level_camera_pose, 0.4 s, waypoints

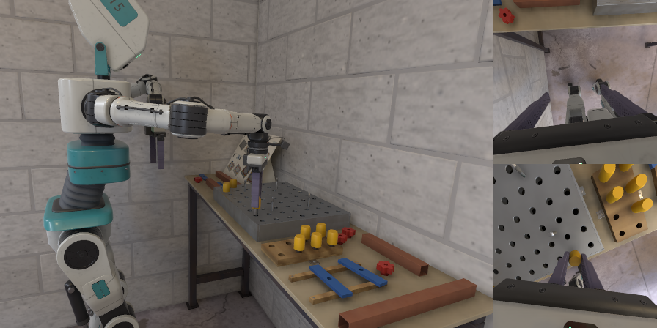R 43 323 992, 0 100 0, -20 0 -98, 29. L -373 268 1310, 0 100 0, 48 0 -88, 128. Base. Camera 424, 1 19 98, 100 -3 0
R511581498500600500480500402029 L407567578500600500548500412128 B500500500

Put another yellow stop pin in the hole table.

R511583498501600500480500402000
